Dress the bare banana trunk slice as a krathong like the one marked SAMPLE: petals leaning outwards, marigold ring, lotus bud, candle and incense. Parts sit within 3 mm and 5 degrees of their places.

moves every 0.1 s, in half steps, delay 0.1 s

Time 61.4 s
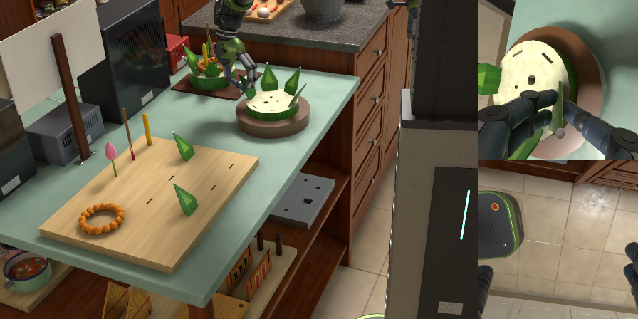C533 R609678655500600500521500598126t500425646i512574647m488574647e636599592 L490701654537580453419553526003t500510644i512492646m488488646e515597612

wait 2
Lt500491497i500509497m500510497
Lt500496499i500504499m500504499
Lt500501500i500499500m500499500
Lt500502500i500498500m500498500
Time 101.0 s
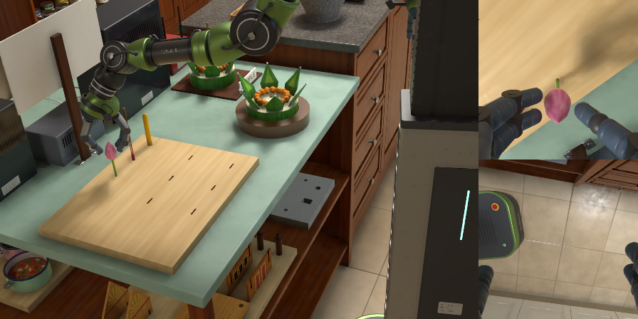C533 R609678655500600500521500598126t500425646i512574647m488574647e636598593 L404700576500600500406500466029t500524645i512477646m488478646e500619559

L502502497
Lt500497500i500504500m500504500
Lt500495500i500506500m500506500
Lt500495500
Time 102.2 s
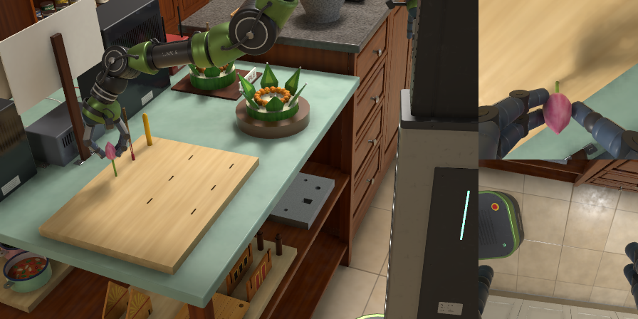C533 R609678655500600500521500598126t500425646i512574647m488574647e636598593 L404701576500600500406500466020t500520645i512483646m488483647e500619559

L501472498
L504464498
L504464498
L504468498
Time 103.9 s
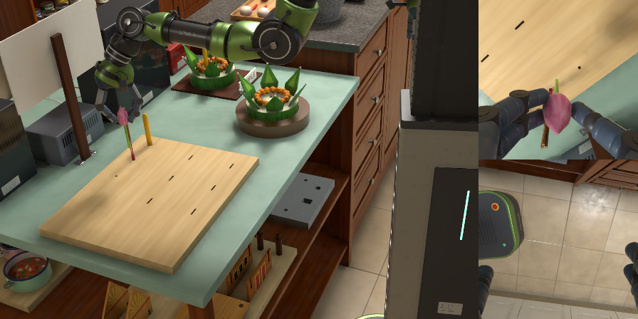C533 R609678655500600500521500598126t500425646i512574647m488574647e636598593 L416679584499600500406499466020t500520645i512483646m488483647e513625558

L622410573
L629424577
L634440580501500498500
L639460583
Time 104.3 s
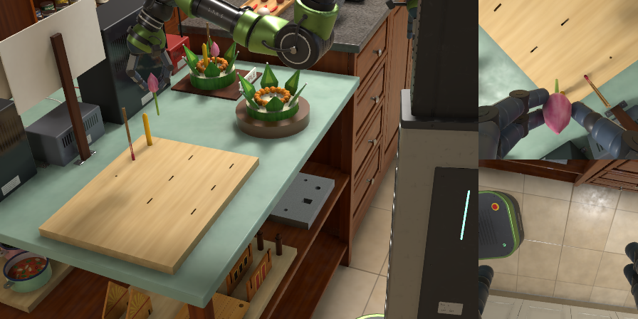C533 R609678655500600500521500598126t500425646i512574647m488574647e636598593 L436665596498600501406499466020t500520645i512483646m488483647e525629558

L644476586502500501500
L646488587
L646498587
L644510586
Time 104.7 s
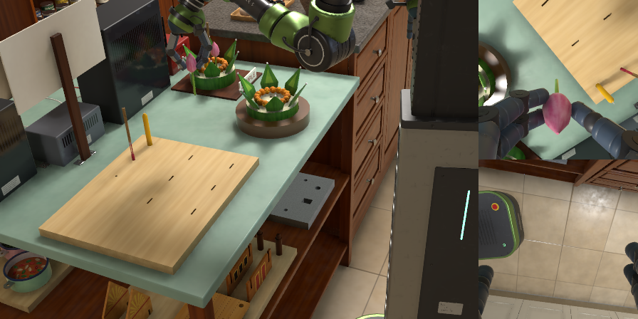C533 R609678655500600500521500598126t500425646i512574647m488574647e636598593 L460660611497600501406498466020t500520645i512483646m488483647e535631557

L643520588503500499500
L642532587
L640542586
L637552582
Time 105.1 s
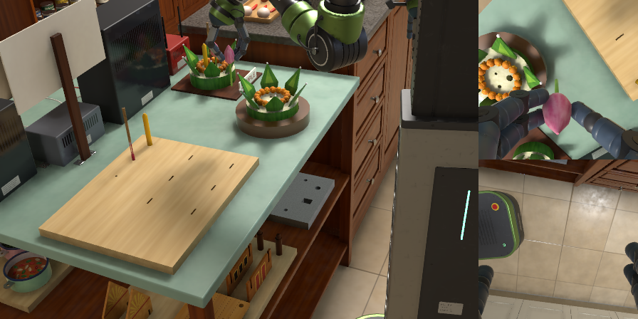C533 R609678655500600500521500598126t500425646i512574647m488574647e636598593 L483664625496600502406497466020t500520645i512483646m488483647e541632556

L632560579503500499500
L617564570
L599562557
L567558539
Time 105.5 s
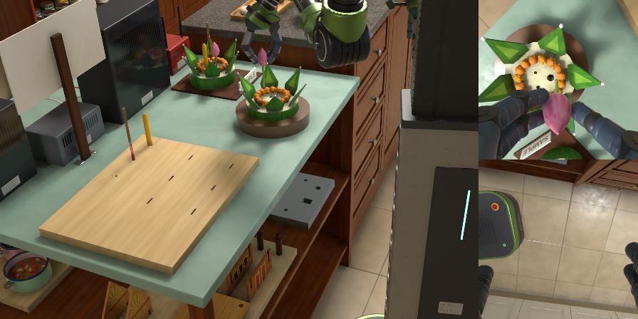C533 R609678655500600500521500598126t500425646i512574647m488574647e635598593 L504674638496600503406497466020t500520645i512483646m488483647e544632559

L543550522
L520534509
hold
L503504499500500500500
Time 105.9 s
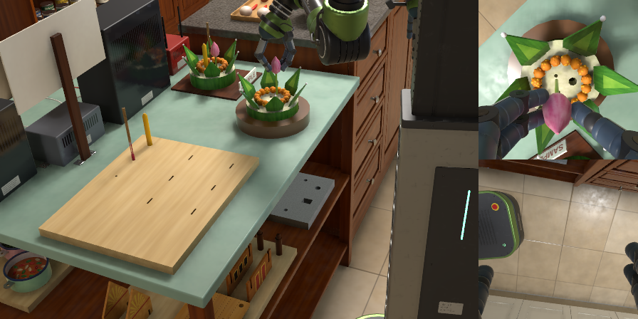C533 R609678655500600500521500598126t500425646i512574647m488574647e635598592 L511682642497600503406498466020t500520645i512483646m488483647e545632561

hold
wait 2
L502500497
L502504497
L502508497
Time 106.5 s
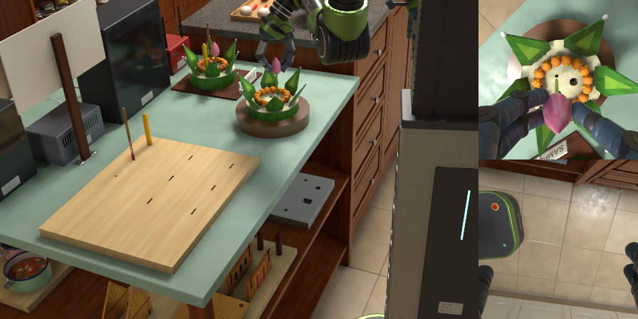C533 R609678655500600500521500598126t500425646i512574647m488574647e636598592 L511682642497600503406498466020t500520645i512483646m488483647e545632561

L502512497
L501514498
L501514498
L501512498
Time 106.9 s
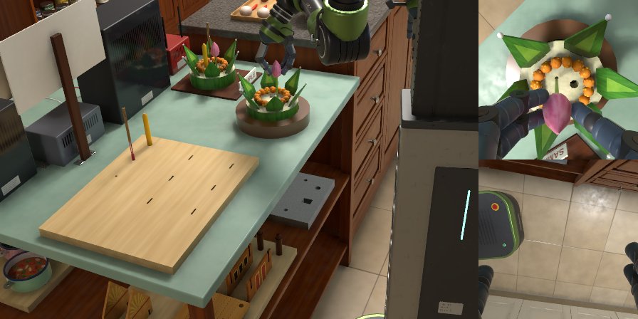C533 R609678655500600500521500598126t500425646i512574647m488574647e636598592 L511685642497600503406498466020t500520645i512483646m488483647e545632561

L501512498
L502512497
L502512497
L502512497
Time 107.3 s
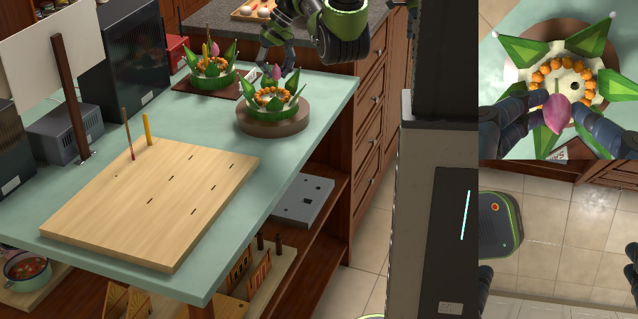C533 R609678655500600500521500598126t500425646i512574647m488574647e636598592 L511687642497600503406498466020t500520645i512483646m488483647e545632561

L501512498
L501514498
L501514498
L501512498
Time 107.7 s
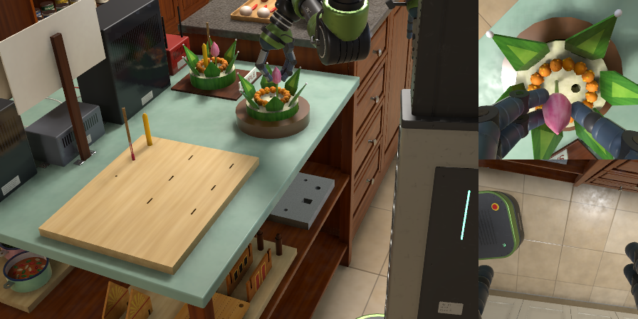C533 R609678655500600500521500598126t500425646i512574647m488574647e636598592 L511690642497600503406498466020t500520645i512483646m488483647e545632561

L502512497
L502512497
hold
hold
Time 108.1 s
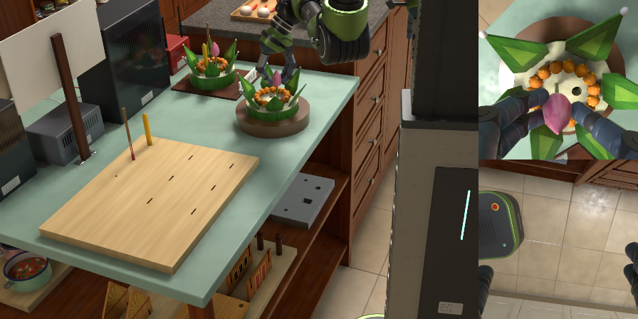C533 R609678655500600500521500598126t500425646i512574647m488574647e636598592 L511692642497600503406498466020t500520645i512483646m488483646e545632561

hold
Lt500493497i500505498m500506498
Lt500498500i500502500m500502500
Lt500501500i500499500m500499500
Lt500502500i500498500m500498500
Lt500503500i500496500m500496500
Lt500504500i500495500m500495500
Lt500505500i500495500m500494500
Lt500503500m500496500
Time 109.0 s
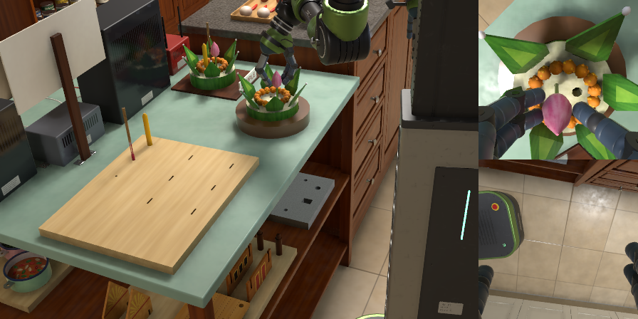C533 R609678655500600500521500598126t500425646i512574647m488574647e635598593 L511692642497600503406498466029t500524645i512478647m488478647e545632561

hold
Li500499500
L501492498
L501474498
L498452496
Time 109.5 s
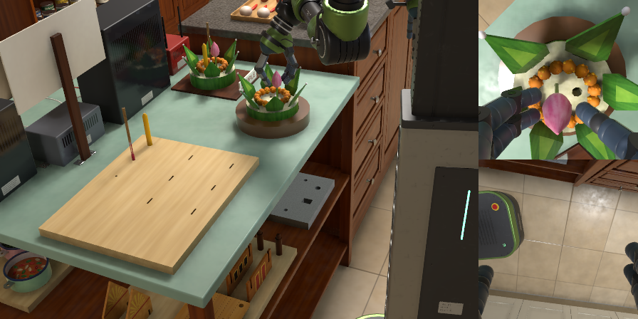C533 R609678655500600500521500598126t500425646i512574647m488574647e636598592 L511691642497600503406498466034t500526645i512475647m488475647e545632561

L484434491500498500500
L463428483500496500500t500496500i500505500m500505500
L433436472500490500500
L402448462498482499500t500496500i500504500
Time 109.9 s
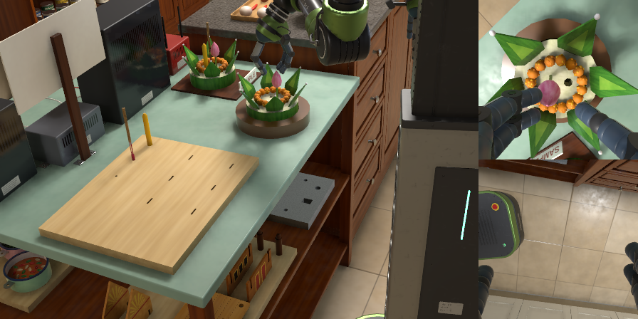C533 R609678655500600500521500598126t500425646i512574647m488574647e636598592 L508682641497600503406498465031t500525645i512477647m488477647e544632561

L373464452498476499500m500503499
L354474445498470499500t500494498i500505498m500505498
L344484442498468499500t500499500i500502500m500502500
L341490440498466499500i500500501m500499500
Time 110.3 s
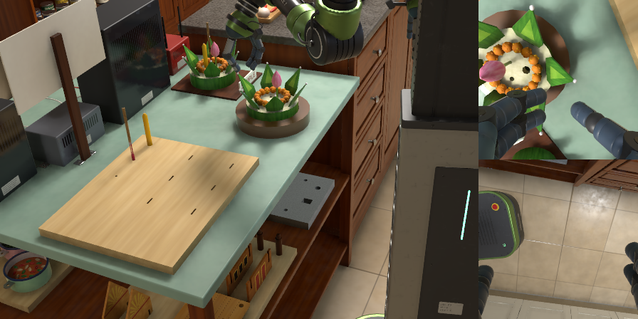C533 R609678655500600500521500598126t500425646i512574647m488574647e636598593 L486676634498600502412499452021t500520644i512481646m488482646e540631562

L339494439498466499500i500498501m500498501
L339498439500466500500
L340504437500466500500
L342508438498468499500
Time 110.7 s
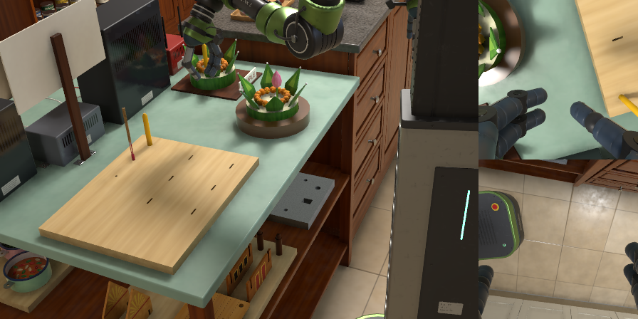C533 R609678655500600500521500598126t500425646i512574647m488574647e636598592 L459676624499600501423500436023t500521645i512480647m488480646e530629568

L343514439498468499500
L349520442498470499500
L368528449500476500500
L394534459499482502500
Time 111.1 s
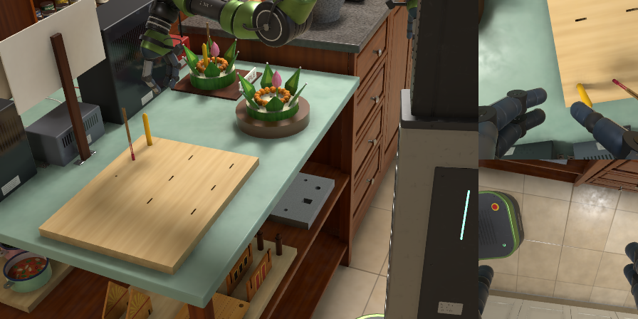C533 R609678655500600500521500598126t500425646i512574647m488574647e636598592 L433678615501600500436501423023t500521645i512480647m488480647e514622573

L433538472
L462536485
L486526492
hold
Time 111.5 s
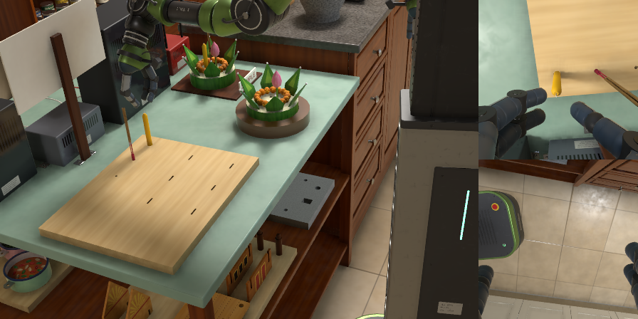C533 R609678655500600500521500598126t500425646i512574647m488574647e636598592 L421685611500600500441500420023t500521645i512480647m488480647e502615576

L501502498502500501500
hold
hold
L501502498i500501500m500501500
L502524497t500496500i500505500m500505500
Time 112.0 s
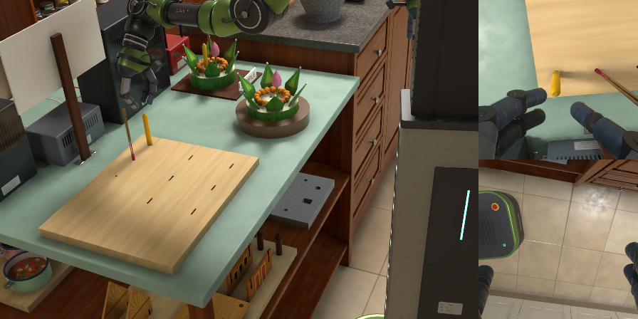C533 R609678655500600500521500598126t500425646i512574647m488574647e636598592 L421686611500600500441500420023t500521645i512480647m488480647e502615576

L504548498
L504566498t500496500
L503568499t500497499i500503499m500502499
L503548499t500499500i500501500m500501500
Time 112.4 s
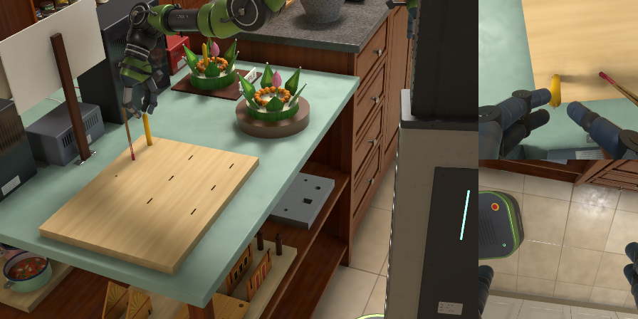C533 R609678655500600500521500598126t500425646i512574647m488574647e636598592 L421694611500600500441500420015t500517645i512485647m488485647e501614577

hold
Lt500500501
Lt500497500i500504500m500503500
Lt500496500i500505500m500505500
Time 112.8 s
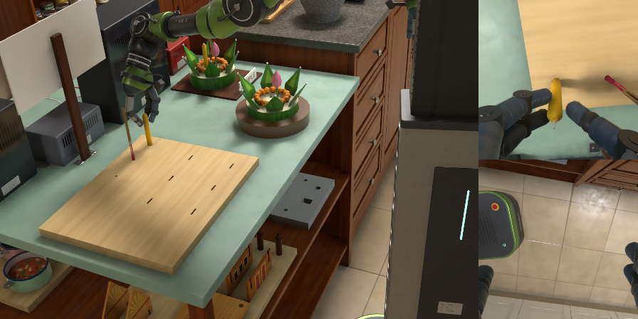C533 R609678656500600500521500598126t500425646i512574647m488574647e636598592 L421699611500600500441500420014t500516645i512485647m488485647e498612579

Lt500495500i500505500
L502498497t500496500i500505500m500505500
Lt500498500i500505500m500505500
Lt500501500i500506500m500501500
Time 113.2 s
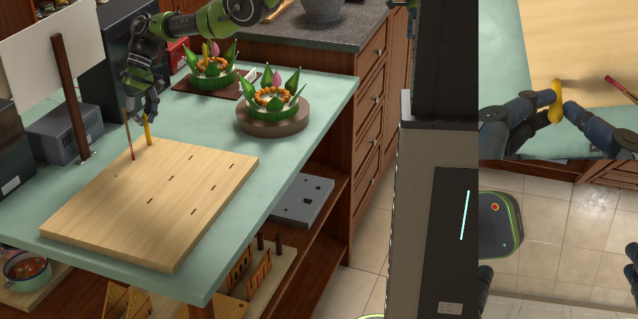C533 R609678655500600500521500598126t500425646i512574647m488574647e636598592 L421699611500600500441500420005t500512646i512491647m488490647e498612579

Lt500498499i500502499m500501499
Lt500494498i500503498m500503498
L502496497i500501498
L501490498t500495498m500502499
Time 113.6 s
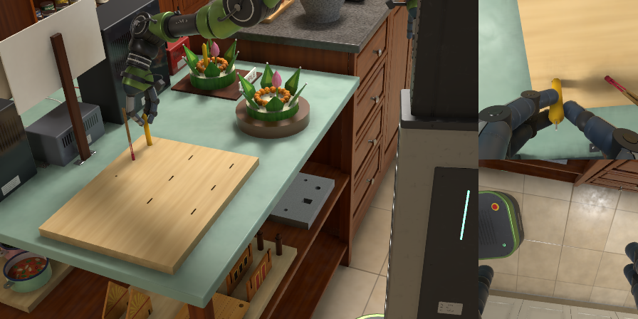C533 R609678655500600500521500598126t500425646i512574647m488574647e636598592 L421699611500600500441500420004t500512645i512492647m488491646e498612579

L502482497i500503499m500503499
L502472497t500497499
L504464498
L504464498
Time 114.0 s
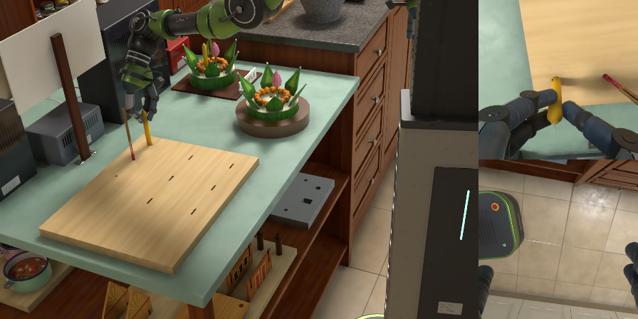C533 R609678655500600500521500598126t500425646i512574647m488574647e636598592 L421696611500600500441500420004t500511645i512491647m488490647e499613578

L504468498t500496499
L502478497
hold
Lt500496498i500504498
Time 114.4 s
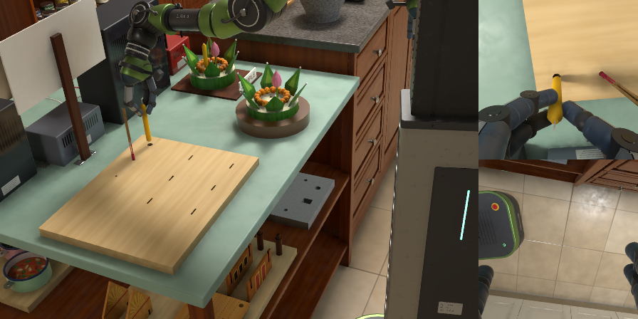C533 R609678655500600500521500598126t500425646i512574647m488574647e636598592 L421692611500600500441500420003t500511645i512491647m488490647e501614577

hold
Lm500504498
hold
L507488500
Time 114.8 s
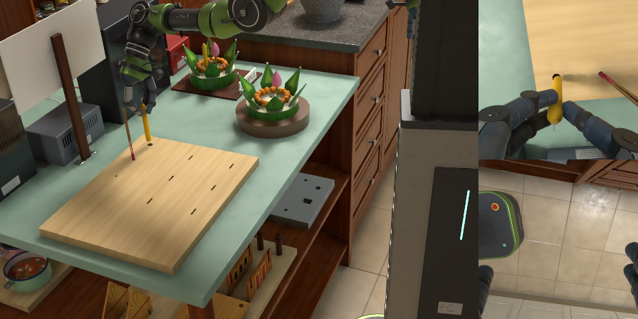C533 R609678655500600500521500598126t500425646i512574647m488574647e636598592 L421692611500600500441500420003t500511645i512491646m488491646e501615577

L512470503502498501500m500504499
L528454507512488507500
L546442513529472514500t500495499
L563440516545452522500
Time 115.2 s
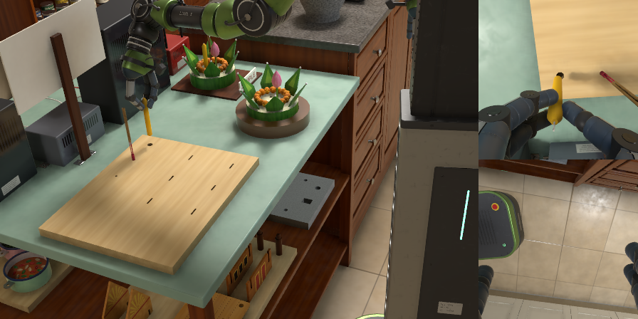C533 R609678656500600500521500598126t500425646i512574647m488574647e636598592 L424687612498600504444502417003t500511645i512492646m488491647e504617575

L570440515561436526500
L574444515568422526500
L575448518572416523500
L576454521572410519500
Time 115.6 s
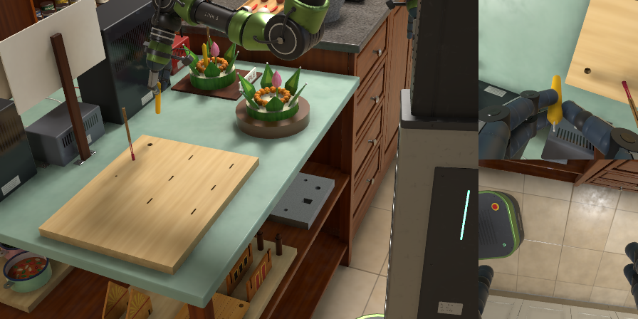C533 R609678655500600500521500598126t500425646i512574647m488574647e636598592 L434677616476592532475526407003t500511646i512491646m488490647e520627565

L579460523572408512500
L583466525570408503500
L583472525568406498500
L585478529565404492500
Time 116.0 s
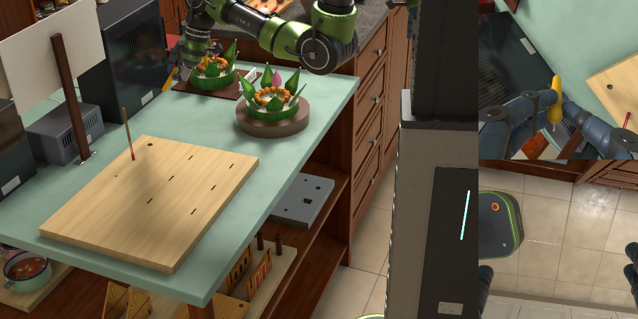C533 R609678655500600500521500598126t500425646i512574647m488574647e636598593 L448670621446571546524565428003t500511646i512491646m488490647e539632552

L587484530562402485500
L586488531560402477500
L586494531557402470500
L586498531552404463500
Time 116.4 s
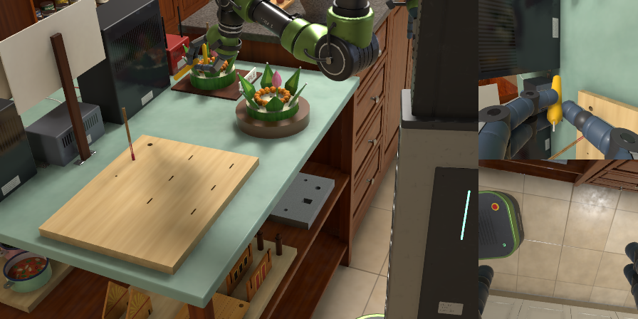C533 R609678655500600500521500598126t500425646i512574647m488574647e636598593 L462668626430563532560577478003t500511646i512491646m488490647e546633547

L587498534548404456500
L587500534544406449500
L584500535539406444500
L582502534533408436500
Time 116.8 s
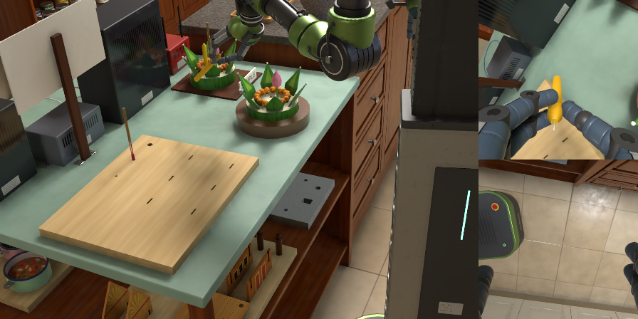C533 R609678655500600500521500598126t500425646i512574647m488574647e635598593 L475668631434574515574561528003t500511646i512491646m488490647e546633547

L582506534529410431500
L580508533523414425500
L579512532517420422500
L577516531511430425500
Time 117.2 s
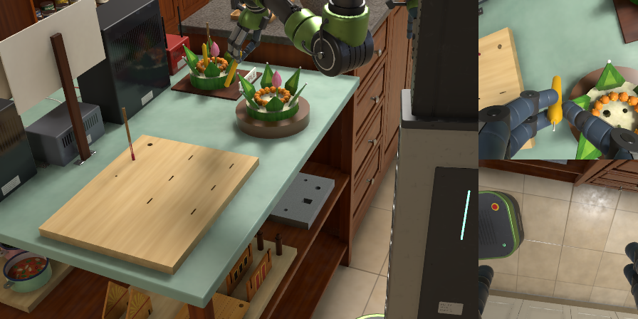C533 R609678655500600500521500598126t500425646i512574647m488574647e636598593 L489670637464593500565525572003t500511646i512491646m488490647e543633552

L575524530507446437500
L564530526503464455500
L547538515502480476500
L528534507502492489500
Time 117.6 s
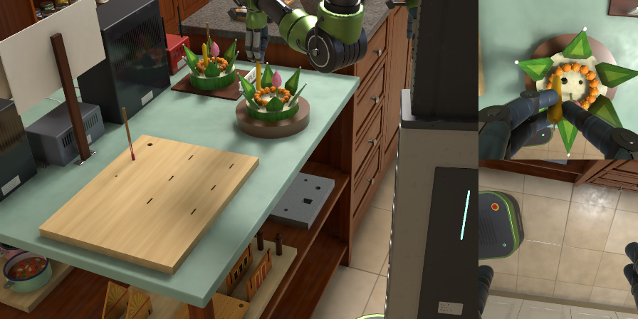C533 R609678655500600500521500598126t500425646i512574647m488574647e636598593 L501675642498600497545503589003t500511646i512491646m488490647e541632555

hold
hold
hold
hold
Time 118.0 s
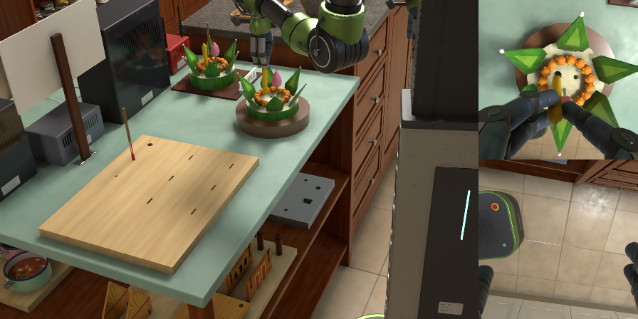C533 R609678655500600500521500598126t500425646i512574647m488574647e636598592 L504678643501600498543502590003t500511646i512491646m488490647e541632555

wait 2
L502500497
L500506496501500498500
L500510496502500497500
L499512497
L501512498
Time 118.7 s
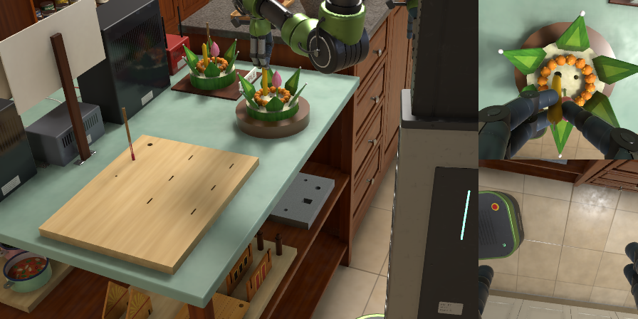C533 R609678655500600500521500598126t500425646i512574647m488574647e636598593 L504679642502600498543501590003t500511646i512491646m488490647e541632555

L501512498
L501512498
L502512497
L502510497
